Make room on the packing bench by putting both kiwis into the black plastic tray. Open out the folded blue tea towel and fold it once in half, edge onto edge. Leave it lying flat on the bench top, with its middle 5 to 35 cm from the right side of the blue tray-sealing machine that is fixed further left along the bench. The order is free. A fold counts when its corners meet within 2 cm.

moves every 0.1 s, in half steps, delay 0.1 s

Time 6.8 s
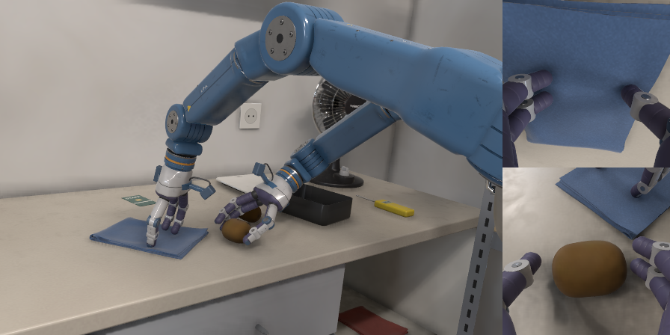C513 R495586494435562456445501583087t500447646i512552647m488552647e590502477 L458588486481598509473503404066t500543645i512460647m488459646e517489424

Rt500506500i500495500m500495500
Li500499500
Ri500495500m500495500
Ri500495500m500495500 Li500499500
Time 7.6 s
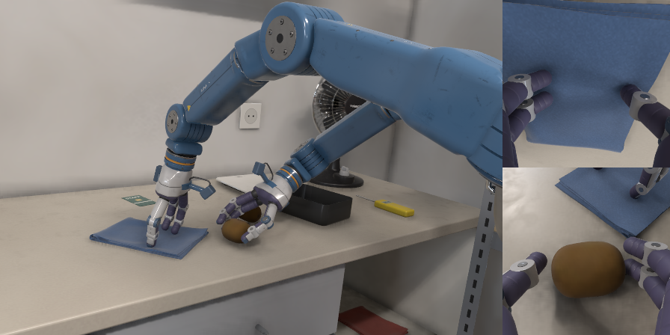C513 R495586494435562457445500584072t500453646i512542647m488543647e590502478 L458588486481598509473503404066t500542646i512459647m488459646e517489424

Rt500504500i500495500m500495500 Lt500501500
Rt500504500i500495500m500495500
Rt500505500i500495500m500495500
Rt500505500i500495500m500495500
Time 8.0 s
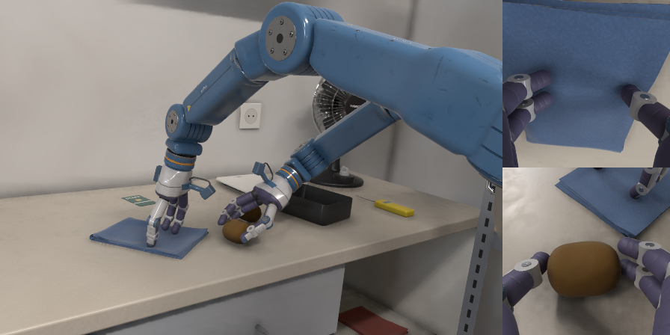C513 R495586494435562457445500584063t500457646i512537647m488538647e590502478 L458588486481598509473503404066t500542646i512459647m488459646e517489424

Rt500499500i500495500m500501500
Ri500495500
Ri500495500
Rt500504500i500499500m500498500
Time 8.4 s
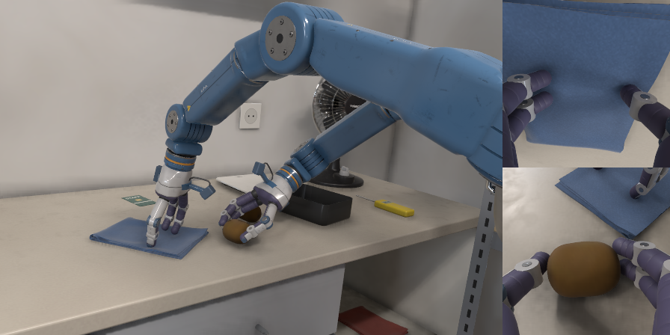C513 R495586494435562457445500584061t500457646i512532647m488538647e590502478 L458588486481598509473503404066t500542646i512459647m488459646e517489424

Rt500508499i500498499m500495499
Rt500511499i500496499m500492499
Ri500494499
Rt500509499i500493499m500491499
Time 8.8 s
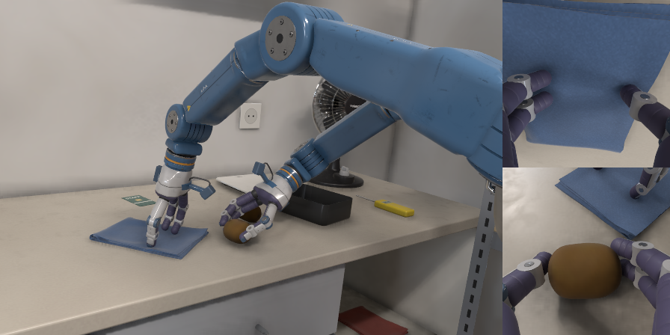C513 R495586494435562457445500584057t500460645i512531646m488537646e590502478 L458588486481598509473503404066t500542646i512459647m488459646e517489424

Rt500509499i500492499
Ri500493499m500491499
hold
R510494490
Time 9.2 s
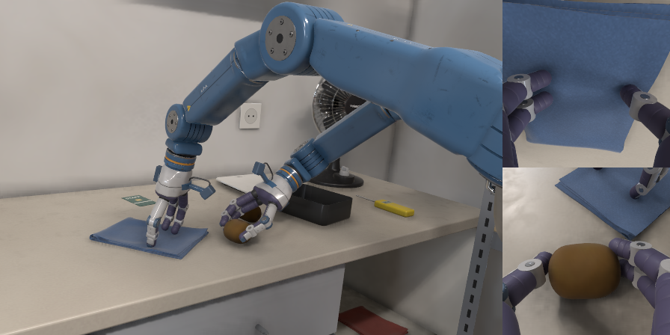C513 R495586494435562457445500584055t500460646i512529646m488536646e590502478 L458588486481598509473503404066t500542646i512459647m488459646e517489424

R521466501
R535438513500500500500 Lt500502500
R547434522
R553444530502500496500
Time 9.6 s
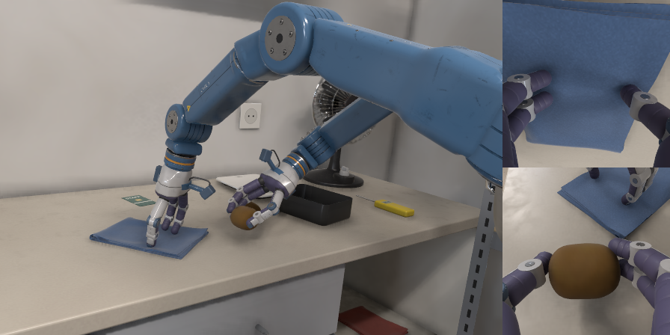C513 R500576499434562457446500584055t500460646i512529646m488536646e593491478 L458588486481598509473503404066t500542645i512459646m488459646e517489424

R557460547506500488500
R561474559510500480500
R567484570514502476500
R566488573514502476500
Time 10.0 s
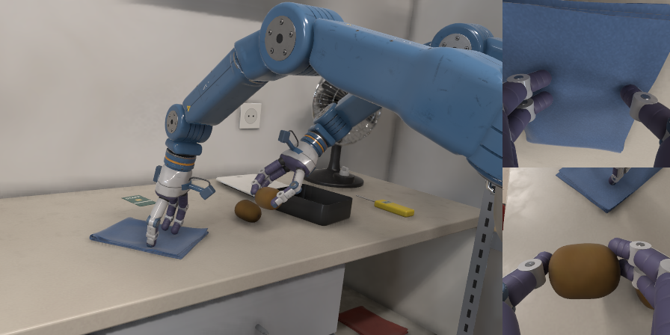C513 R512570510441571462446501584055t500460646i512529646m488536646e597484481 L458588486481598509473503404066t500542645i512459646m488459646e517489424

R570492575513502475500
R573498575515504473500
R575502571514504472500 Lt500501501
R576506565512502473500
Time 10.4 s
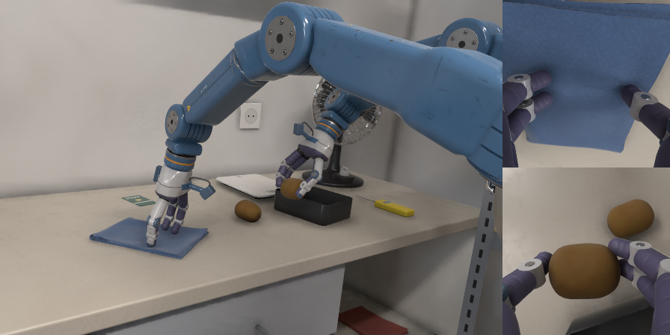C513 R527569528454584472448501586055t500460646i512529646m488536647e604481487 L458588486481598509473503404066t500542645i512459646m488459646e517489424

R575512558511502471500 Li500498501
R574522549511504471500
R560542529506502478500
R543562507499502486500
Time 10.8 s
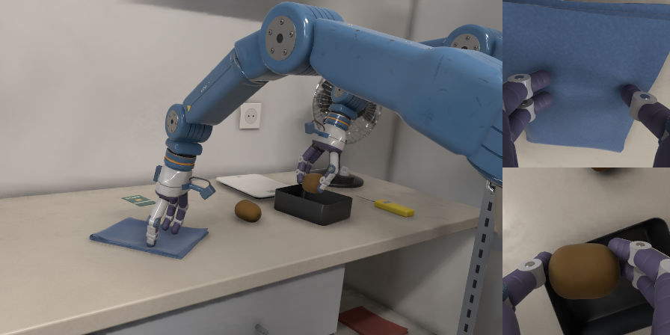C513 R540570544469593481451501587055t500460646i512529646m488536646e609483492 L458588486481598509473503404066t500542646i512459647m488459646e517489424

R527578489497500490500
R517582477
R517572469
R518558468494500495500 Li500497500
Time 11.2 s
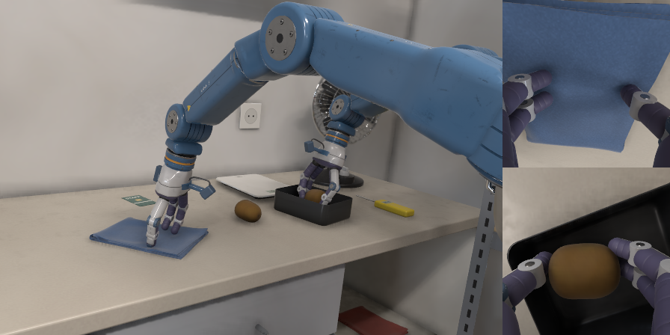C513 R542583547472594483451501587055t500460646i512529646m488536647e608495496 L458588486481598509473504404066t500542646i512459647m488459646e517489424

R518538468 Lt500501500
hold
hold
R524522469 Lt500501500
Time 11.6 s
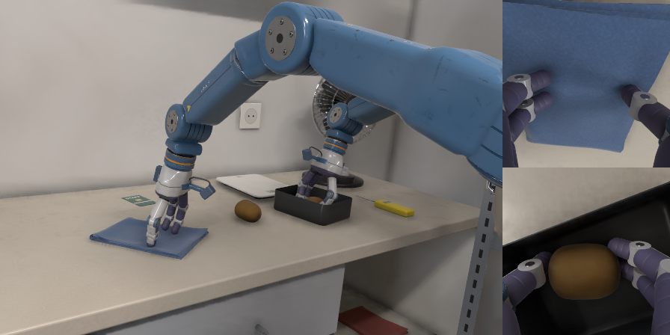C513 R541585547472594483450501587054t500460646i512528646m488535646e607497496 L458588486481598509473503404066t500542646i512459647m488459646e517489424

R524522469
hold
hold
hold
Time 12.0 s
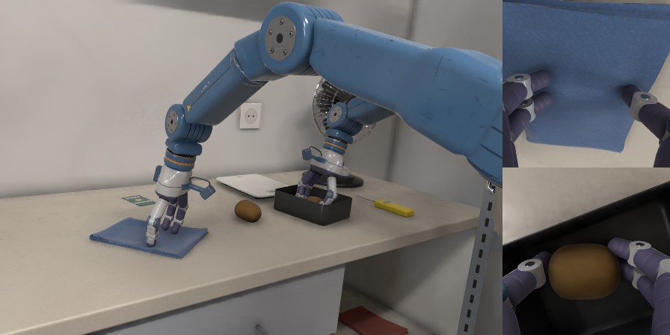C513 R541585547472594483450501587054t500460645i512528646m488535646e607497496 L458588486481598509473504404066t500542645i512459647m488459646e517489424

Li500497500
R526524465
hold
hold
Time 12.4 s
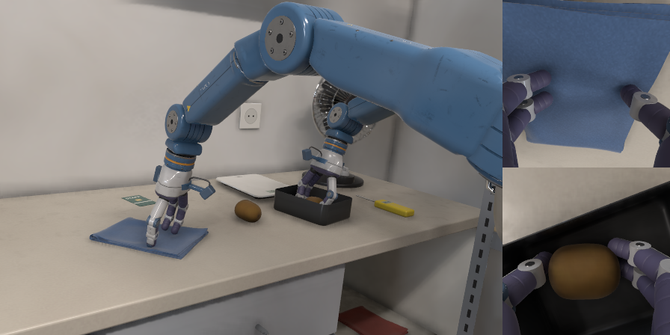C513 R541586547472594483451501587054t500460645i512528646m488535646e607497496 L458588486481598509473504404066t500542645i512459647m488459646e517489424

R524524466t500507499i500497499m500494499
Rt500502500i500499500m500498500
Rt500499500i500501500m500501500
Rt500497500i500503500m500503500 Li500498500
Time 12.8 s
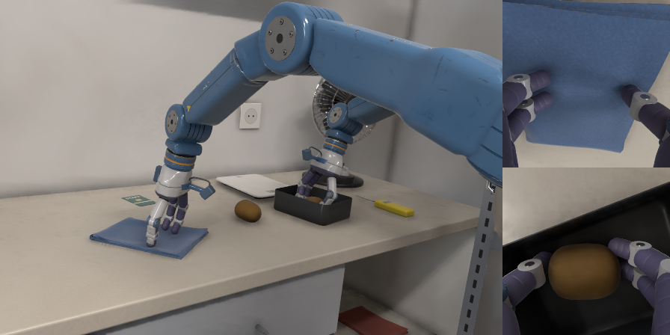C513 R541586547472594483450501587056t500460646i512529646m488536647e607497496 L458588486481598509473503404066t500542645i512459647m488459646e517489424

Rt500495500i500505500m500505500 Lt500501501
Rt500495500i500513500m500506500
Ri500511500m500504500
Rt500501500
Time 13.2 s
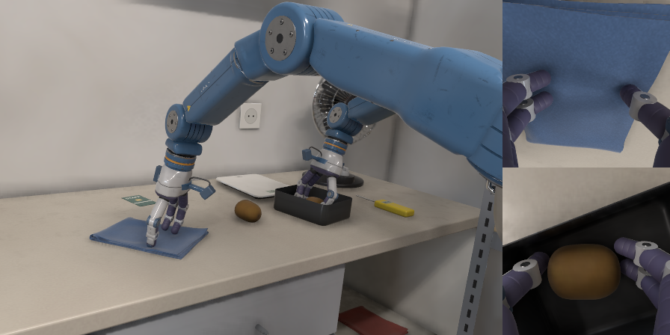C513 R541586547472594483450501587069t500454646i512539647m488542647e607497496 L458588486481598509473503404066t500542646i512459646m488459646e517489424

Rt500503500i500503500
hold
L512518483
hold
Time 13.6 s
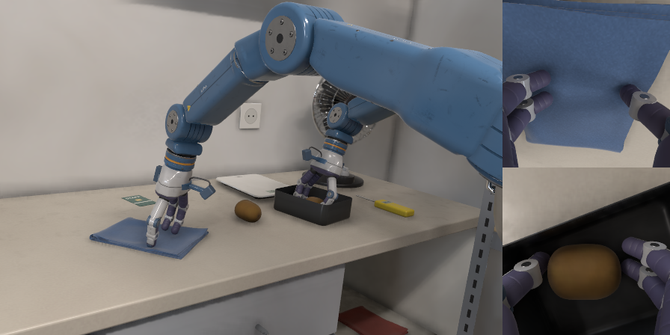C513 R541586547472594483450501587068t500457646i512542646m488542647e607497496 L458588486481598508473503404066t500542646i512458646m488459646e517489424

hold
R527488469494500495500t500499500i500501500m500501500
R528454474 Lt500502500
R526444472 L512518483498500497500i500499501
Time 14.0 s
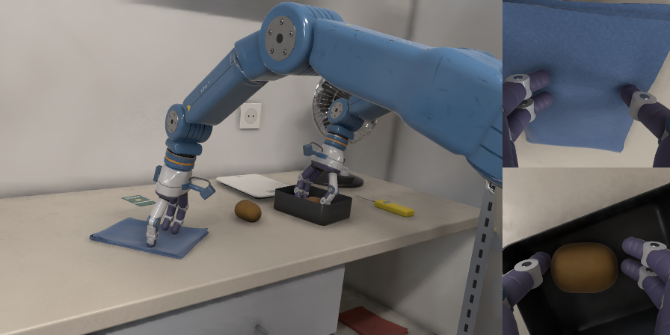C513 R541580548471594484451500587068t500457646i512542646m488542647e608494495 L458588486481598508473503404066t500542646i512459646m488459646e517489424

R524454469495496494500 L512518483
R514476466505478496500
R500492464516458501500
R491504462522448503500
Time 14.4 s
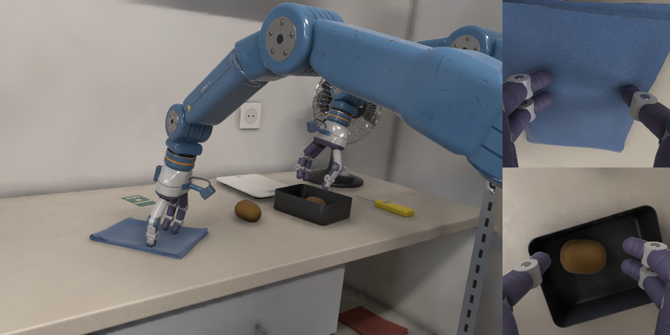C513 R541567547472595487441494581069t500456646i512543646m488543647e609484493 L458588486481598508473503404066t500542645i512459647m488459646e517489424

R485506464525446503500
R483502468526446505500
R482500471526446505500
R479498473528444506500
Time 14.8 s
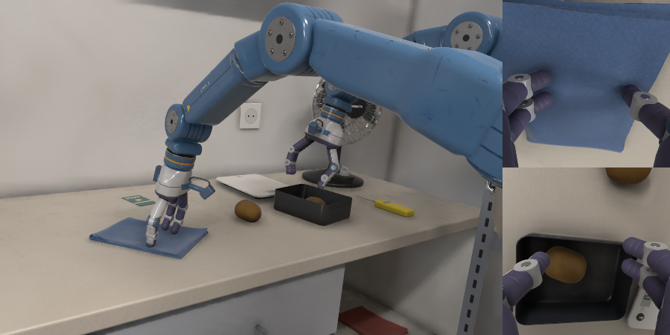C513 R534565543471596498413474542069t500456646i512543646m488543647e605477486 L458588486481598509473503404066t500543645i512459647m488459646e517489424

R476494476528446506500 Li500498500
R474492477529446508500
R474490480529446508500
R474490480529446508500
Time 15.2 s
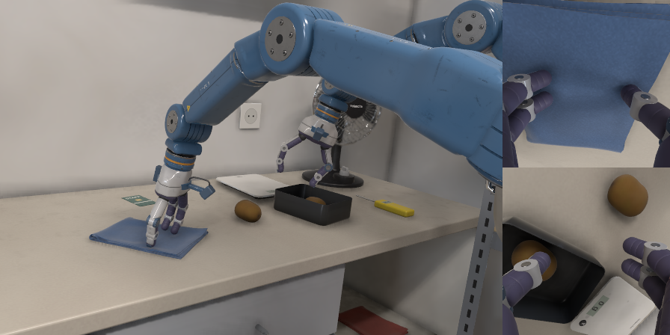C513 R529564540466594504406466503069t500456646i512543646m488543647e603474481 L458588486481598509473503404066t500542645i512459647m488459646e517489424

R473490478531446507500 Lt500501500
R474494477531446507500
R470498475529444508500
R464512473526448508500
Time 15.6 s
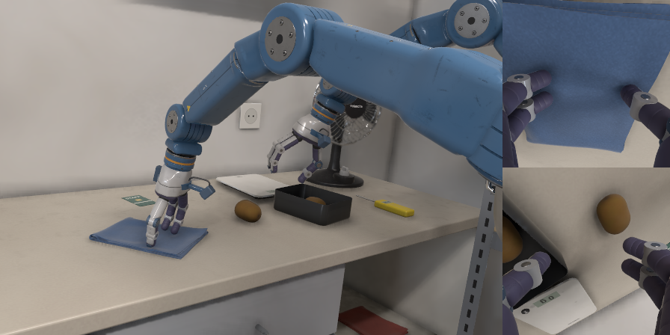C513 R522562537458590510416466458069t500456646i512543646m488543647e601471476 L458588486481598509473503404066t500542645i512459647m488459646e517489424

R457530467525450506500
R451540467525452506500
R456538469525456506500 Lt500500501
R474522477516472505500
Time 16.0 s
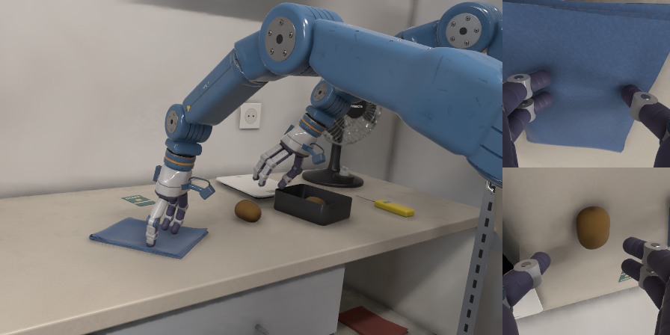C513 R512569531451587511439474425069t500456646i512543646m488543647e597476474 L457588486481598509473503404066t500542645i512459646m488459646e517489424

R495506486
R503500490
R504498492498498501500
hold
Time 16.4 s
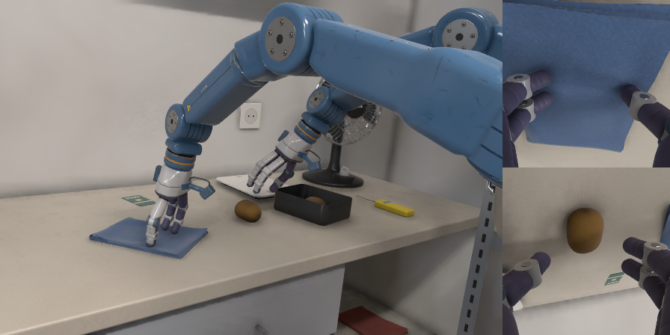C513 R510570530449585511445477420069t500456646i512543646m488543647e595478474 L458588486481598508473503404066t500542646i512459647m488459646e517489424

hold
R503500490
Lt500501500
hold
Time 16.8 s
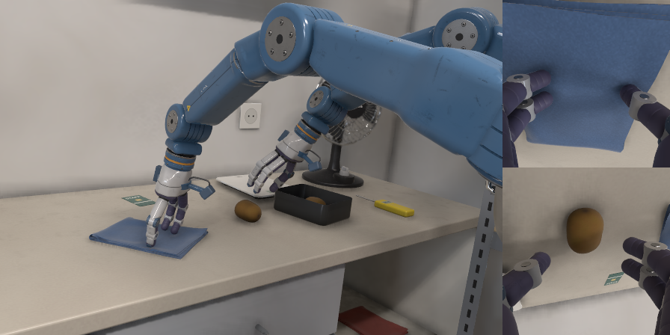C513 R510570530449585511445477419069t500456646i512543646m488543647e595478474 L457588486481598508473503404066t500542646i512459647m488459646e517489424

R502498493
hold
hold
hold
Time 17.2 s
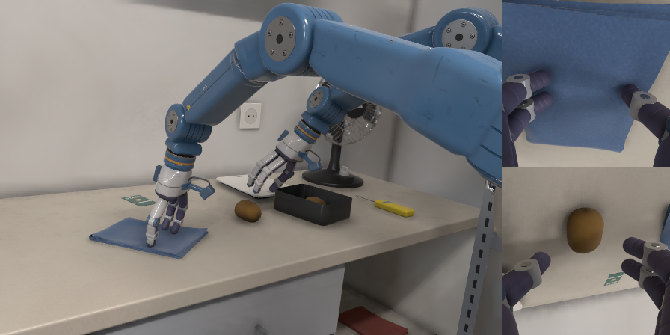C513 R510570530449585510445477420069t500456646i512543646m488543647e595478474 L457588486481598508473503404066t500542646i512459647m488459646e517489424

R489526493
R475550494
R474556495
R481552492
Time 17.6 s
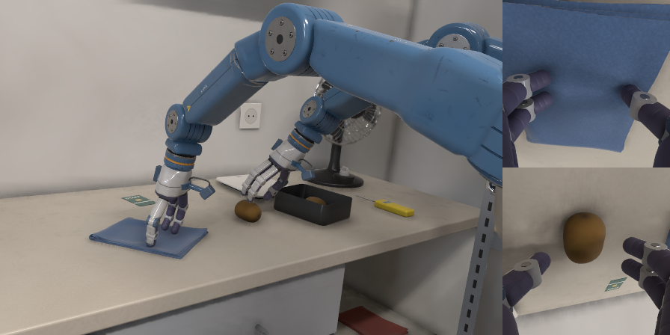C513 R505579531449586510445477419069t500456646i512543646m488543647e593488477 L457588486481598509473503404066t500542646i512459646m488459646e517489424

R490546490499500498500
R496534488
R503518488
R509508485497498500500
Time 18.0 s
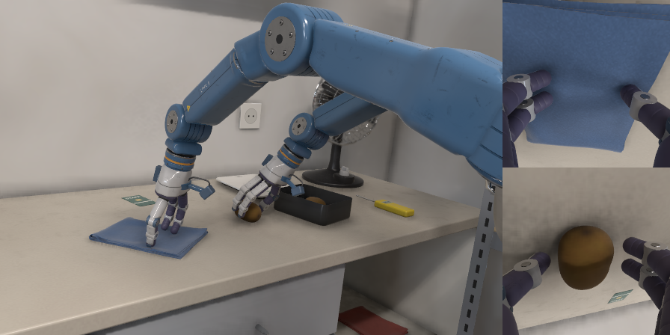C513 R502586531450586511445478420069t500456646i512543646m488543647e591496478 L457588486481598509473503404066t500542646i512459646m488459646e517489424

hold
hold
hold
hold
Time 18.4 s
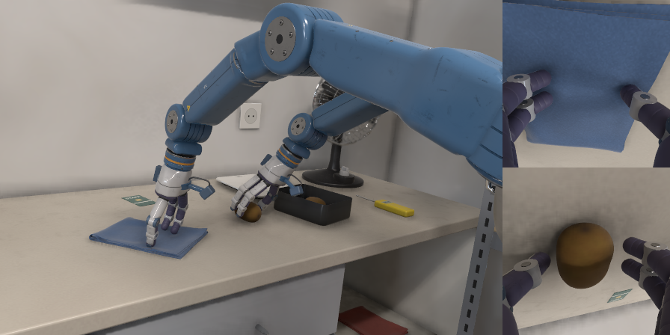C513 R501586531450586510445477420069t500456646i512543646m488543647e591498479 L457588486481598509473503404066t500542646i512459646m488459646e517489424

hold
R517508482
hold
hold
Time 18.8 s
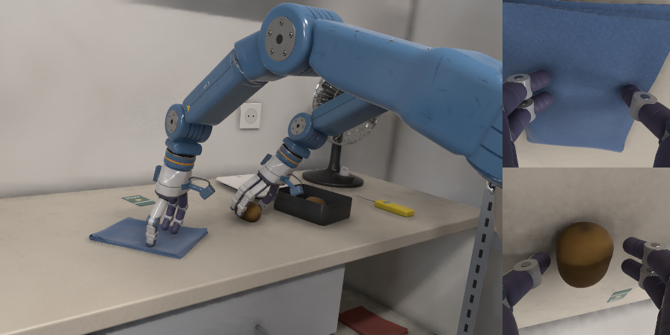C513 R501586531449586510445477419069t500456646i512543646m488543647e591497479 L457588486481598509473503404066t500542646i512459646m488459646e517489424

hold
Rt500505500i500495500m500495500 Li500499501
hold
Rt500505500i500495500m500495500
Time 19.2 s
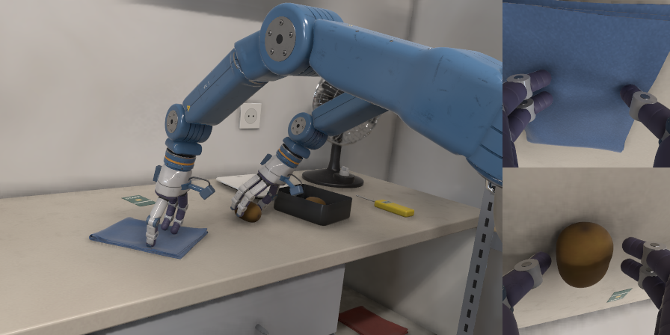C513 R501586531449586510445477419063t500459646i512540646m488540647e591497479 L457588486481598509473503404066t500542646i512459647m488459646e517489424

Rt500505500i500495500m500495500
Rt500505500i500495500m500495500
Rt500505500i500495500m500495500 Li500498500
Rt500505500i500495500m500495500
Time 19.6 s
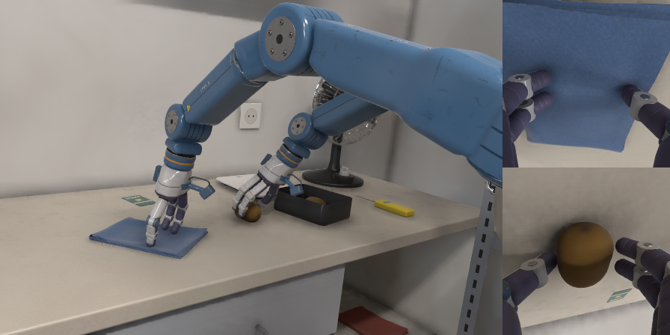C513 R501586531449586510445477419054t500464646i512535647m488535647e591497479 L457588486481598509473503404066t500542646i512459647m488459646e517489424

Rt500505500i500495500m500495500
Rt500501500i500499500m500495500
Rm500495500
Rt500499500m500495500
Rt500504499i500498499m500499499
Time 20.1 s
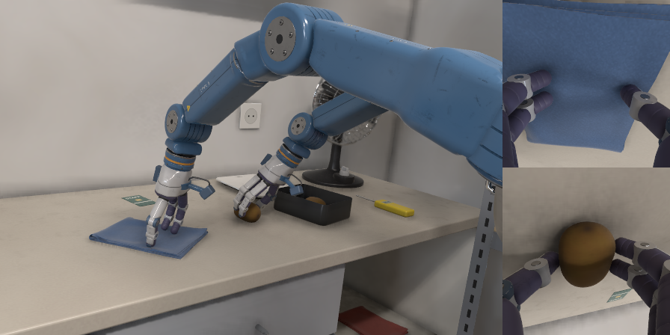C513 R501586531449586510445477419048t500466646i512533647m488529647e591497479 L457588486481598509473503404066t500542646i512459647m488459646e517489424

Rt500509498i500495499m500497499
Rt500512498i500493499m500495499
Rt500510498m500494499
Ri500492499m500493499
hold
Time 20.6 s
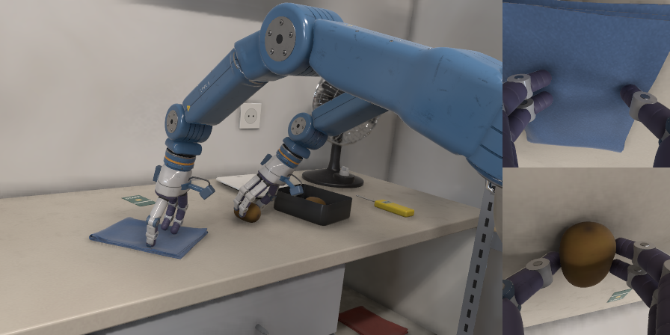C513 R501586531449586510445477419044t500469645i512532646m488529647e591497479 L457588486481598509473503404066t500542646i512459647m488459646e517489424

hold
R522468483498500501500
R529432485
R535428486500500500500 Lt500499500
R538444491500502500500
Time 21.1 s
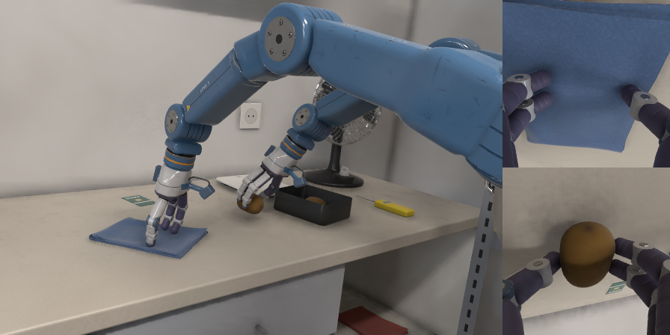C513 R503578531449585511445477420044t500469645i512532646m488529647e592489477 L457588486481598508473503404066t500542646i512459647m488459646e517489424

R538460503501514502500
R537474515502528503500 Lt500501500
R539488518504532502500 Li500499500
R542492521504534502500
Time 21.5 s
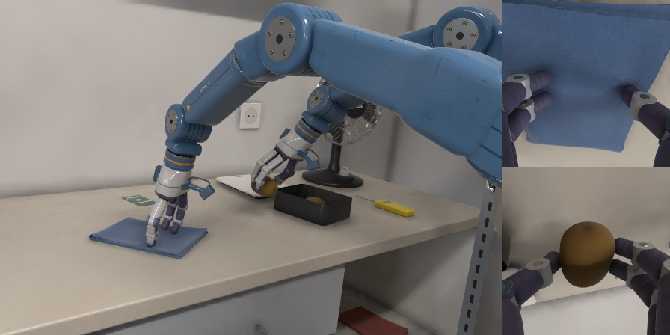C513 R511569534450585518436478426044t500469645i512532646m488529647e595477473 L457588486481598509473503404066t500542645i512459647m488459646e517489424

R541496524504534502500
R540498525504534502500
R542498525504534502500
R540494525504534502500
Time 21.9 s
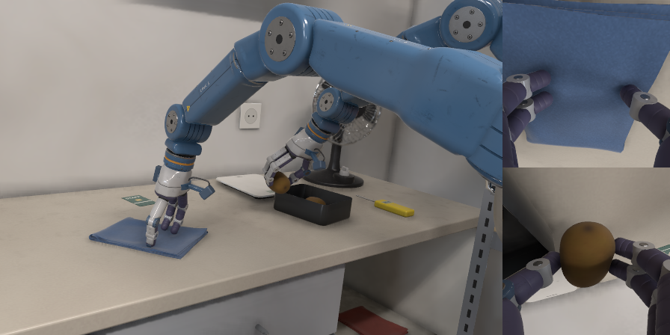C513 R521568542457583536417479448044t500469645i512532646m488529647e597472471 L457588486481598509473503404066t500542645i512459646m488459646e517489424

R540496525505534504500
R538498526505534504500
R536496527504534502500
R539496528506536501500
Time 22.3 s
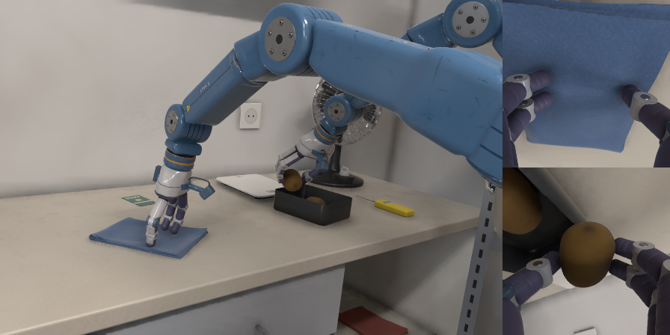C513 R528568548464581547408479466044t500469645i512532646m488529647e598471471 L457588486481598509473503404066t500542645i512459646m488459646e517489424

R539496528506536501500
R538496529506534501500 Li500499501
R538500529507536502500 Lt500501501
R534508527507534502500
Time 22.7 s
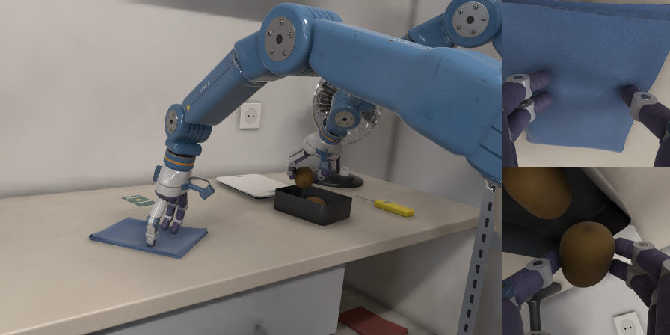C513 R537567556477579557403479490044t500469645i512532646m488529647e598471472 L457588486481598509473503404066t500542645i512459646m488459646e517489424

R523526523504522502500
R513542517503512500500
R507558512
R505562509 Li500499500
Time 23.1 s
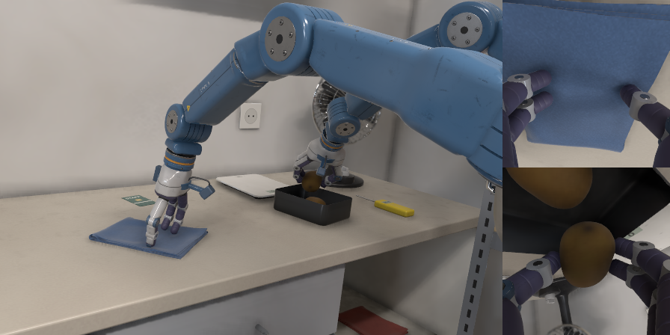C513 R542572562487577563403478507044t500469645i512532646m488529647e598476476 L457588486481598509473503404066t500542646i512459647m488459646e517489424

R502550506
R501536502
R502516496
hold
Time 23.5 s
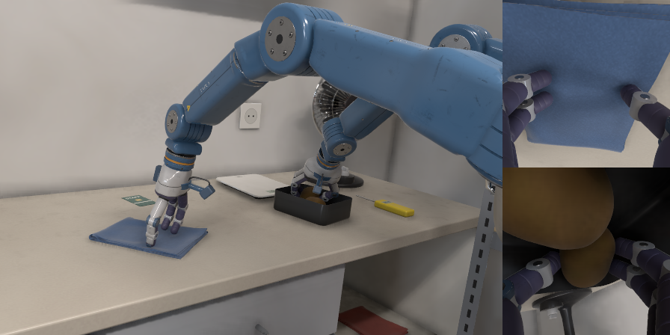C513 R542584564488577563403478508044t500469645i512532646m488529647e597485481 L457588486481598509473503404066t500542646i512459647m488459646e517489424

R505500494
hold
hold
hold
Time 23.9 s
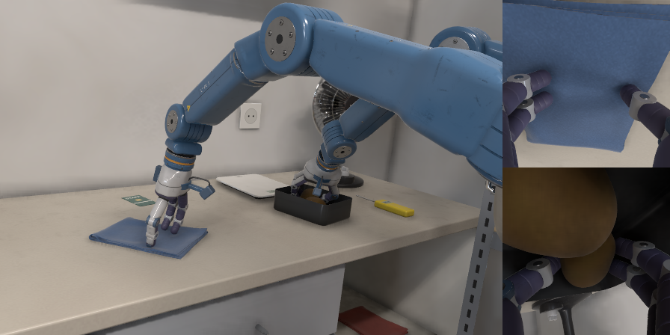C513 R542584564487577563403478507044t500469645i512532646m488529647e597486481 L457588486481598508473503404066t500542646i512459647m488459646e517489424

Rt500504499i500496499m500497499
Rt500499500i500499500m500499500
Rt500498500i500502500m500502500 Li500499500
Rt500496500i500504500m500504500
Rt500495500i500506500m500508500
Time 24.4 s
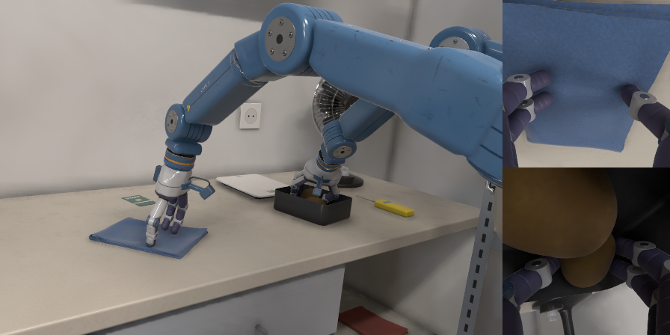C513 R542584564487577563403478508047t500467645i512533647m488530647e597486481 L457588486481598508473503404066t500542646i512459647m488459646e517489424

Rt500495500 Lt500500499
Rt500497500i500501500
Rm500502500
Lt500501500
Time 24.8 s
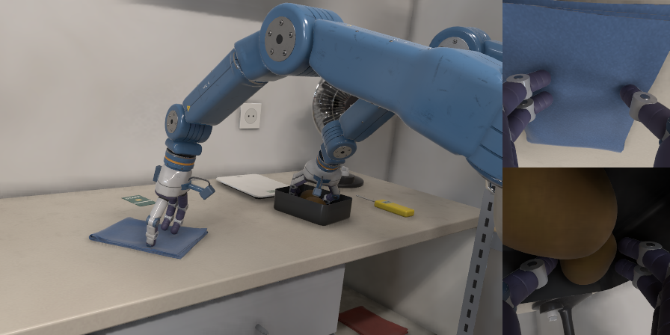C513 R542584564487577563403478508057t500463645i512538647m488537647e597486481 L457588486481598509473503404066t500542645i512459646m488459646e517489424

hold
hold
Rt500499501 Lt500500501
hold
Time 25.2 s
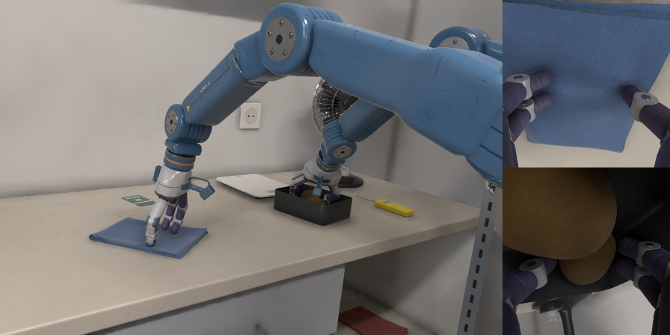C513 R542584564487577563403478508057t500463645i512537647m488537647e597486481 L457588486481598509473503404066t500542645i512459646m488459646e517489424

Rt500498501
Rt500499500
hold
R504500495
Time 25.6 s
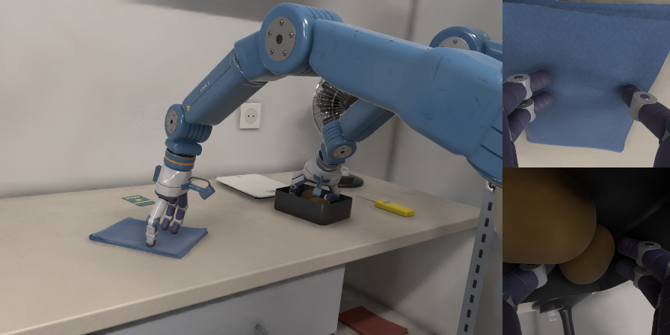C513 R542584564487577563403478508058t500462646i512537647m488537647e597486481 L457588486481598509473503404066t500542645i512459646m488459646e517489424

hold
R504494495 L515518481496498495500
R504466489 L521518481496492495500t500501501
R507436482 L528518484496486495500
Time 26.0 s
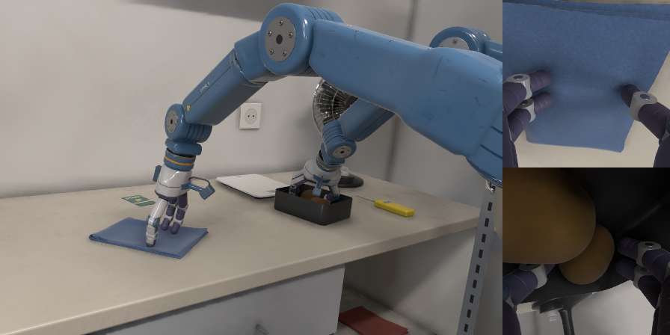C513 R542583564488577563403478508058t500461646i512537647m488537647e597483480 L457588486481598508474503403066t500542645i512459646m488459646e517489424

R506422475t500501500 L541518484497476492500i500499501
R505430471496500501500 L548518483495468491500
R500446464480504503500 L551516488495462491500
R498464458462508507500 L551516491497460490500
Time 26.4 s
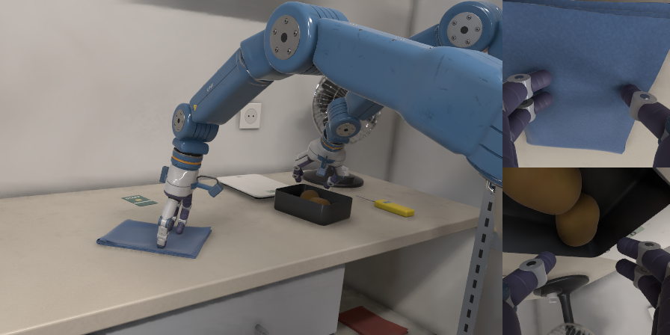C513 R543568559487578561403477509058t500462646i512537647m488537647e599471473 L463588486483598503493502400066t500542646i512459647m488459646e521489426

R495476451452510510500 L554516491497458490500
R495478441443510511500 L559516492499452488500
R495480435439510512500 L562514492499448488500
R495480435440508511500 L562512492500448487500i500498500
